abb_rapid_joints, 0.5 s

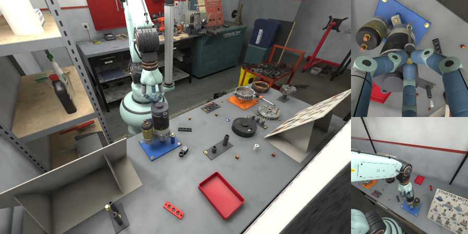R joints 14 -20 134 1 60 -105, 243 -57 257, 0 0 -100, -1 100 0, 6, tips 0 -11 146, 10 5 146, -10 5 146. Torso joints 308. Base. Camera 802 -302 658, -64 41 -65, 55 84 -1
MoveAbsJ [13.6,-19.6,134.4,1.4,59.9,-104.9], vmax, fine, tool0;
g_MoveTo 6.0;
Set_thumb [0.0,-11.0,145.7];
Set_index [9.8,4.8,146.3];
Set_middle [-9.6,5.4,145.6];
Set_torso [308.0];
Set_base [0.0,0.0,0.0];

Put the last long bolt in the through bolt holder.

MoveAbsJ [13.7,-19.8,133.9,1.4,60.7,-122.6], vmax, fine, tool0;
g_MoveTo 0.0;
Set_thumb [0.0,-3.3,141.8];
Set_index [-0.7,-1.3,140.4];
Set_middle [0.4,0.8,140.0];
Set_base [-0.1,0.1,0.0];
